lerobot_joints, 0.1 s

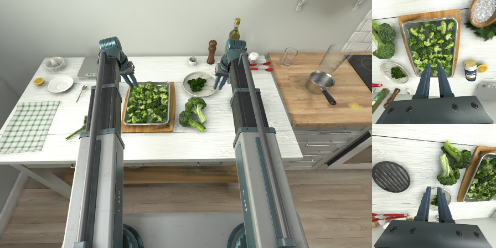R joints 2 121 121 8 -81 -1, 733 -164 212, 16 13 -98, 2 99 13, 15. L joints 9 147 120 9 -82 -8, 750 239 212, 16 -13 -98, -1 99 -13, 16. Torso joints 857. Camera 35 -1 897, 58 -1 -82, -2 -100 0
{"right_j1.pos": 2.2, "right_j2.pos": 121.4, "right_j3.pos": 121.4, "right_j4.pos": 7.7, "right_j5.pos": -80.9, "right_j6.pos": -1.2, "right_grip.pos": 19, "left_j1.pos": 8.6, "left_j2.pos": 146.7, "left_j3.pos": 120.3, "left_j4.pos": 8.9, "left_j5.pos": -81.8, "left_j6.pos": -8.0, "left_grip.pos": 20, "t1.pos": 856.8}

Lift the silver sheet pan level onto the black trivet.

{"right_j1.pos": -1.3, "right_j2.pos": 132.5, "right_j3.pos": 132.5, "right_j4.pos": 8.6, "right_j5.pos": -78.5, "right_j6.pos": 2.0, "right_grip.pos": 19, "left_j1.pos": 10.6, "left_j2.pos": 140.1, "left_j3.pos": 113.8, "left_j4.pos": 11.1, "left_j5.pos": -80.5, "left_j6.pos": -10.3, "left_grip.pos": 20, "t1.pos": 856.8}
